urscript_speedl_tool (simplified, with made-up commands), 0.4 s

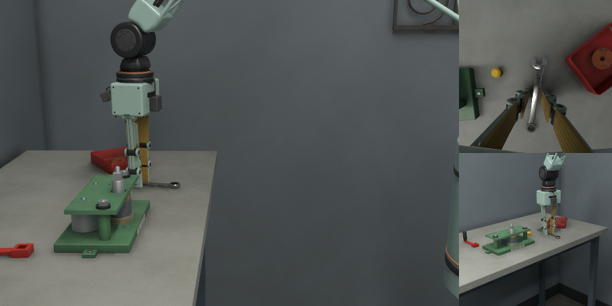R -228 416 1393, 0 100 0, 23 0 97, 35. Base. Camera 440, 0 25 97, 100 0 0

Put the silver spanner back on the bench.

speedl(in_tool([0.003, -0.011, -0.120, 0.00, 0.00, 0.00]), a=5)
rq_move(204)
set_base([0.000, 0.000, 0.000])
